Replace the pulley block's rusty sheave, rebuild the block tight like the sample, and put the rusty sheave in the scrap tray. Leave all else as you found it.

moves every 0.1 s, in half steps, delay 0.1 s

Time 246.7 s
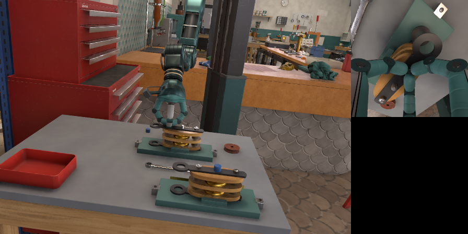C519 R503585471500600500499500600008t500488635i510506635m489507635e514536553

Rt500503498i496498497m504497497
R500498498500494500500t500499500i501500500m499500500
R500498498502458500500t500498500
R500500500502414500500t500497500i502501500m498501500
R500500500502390500500t500497500i503501500m497502500
R500500500500384498500t500497500i503502500m498501500
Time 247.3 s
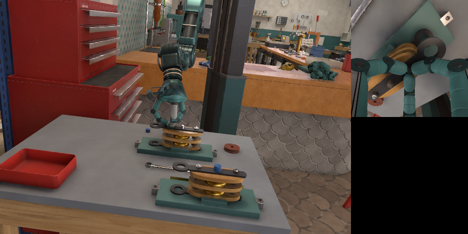C519 R503585471499600500459500591011t500485635i511506635m488507635e511534550

R500498498500386498500t500498501i503502501m498501501
R500498498500386498500t500498501
R500500498500386500500
R498500500500386500500i501501501
R500500500500390500500
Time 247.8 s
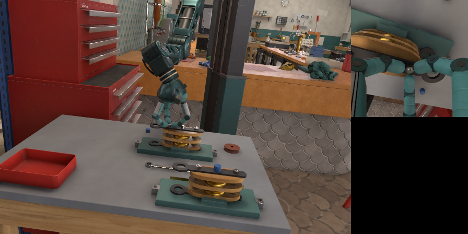C519 R503585471500600500402500520017t500483636i514508636m485508636e505524538

R502500500502396500500
R502498500502424500500
R502498502500466500500
R500500504500492500500
R500500502
